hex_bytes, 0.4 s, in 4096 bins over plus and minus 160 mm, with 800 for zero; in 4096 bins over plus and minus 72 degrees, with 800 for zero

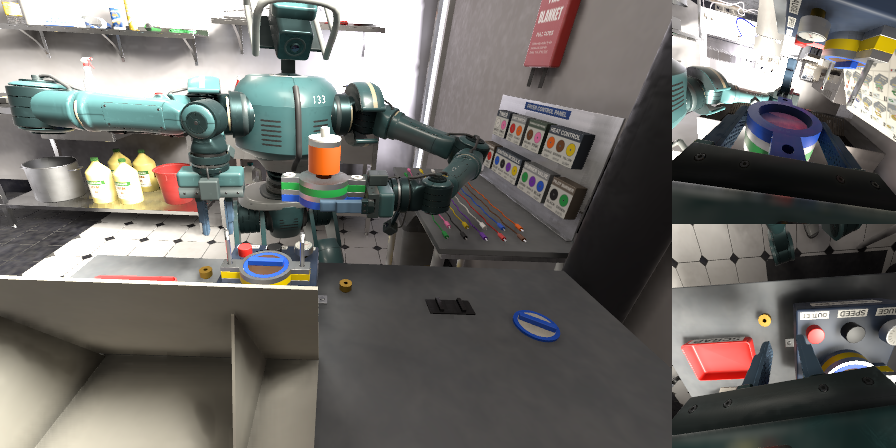R -220 307 569, -1 100 0, 98 1 18, 34. L -7 229 578, -100 4 -1, 1 1 -100, 94. Base. Camera 1253, 2 45 89, 100 -5 0

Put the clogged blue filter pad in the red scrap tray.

69EAA15C97F8802D3AB1680A7006FF8008008003CD800800800
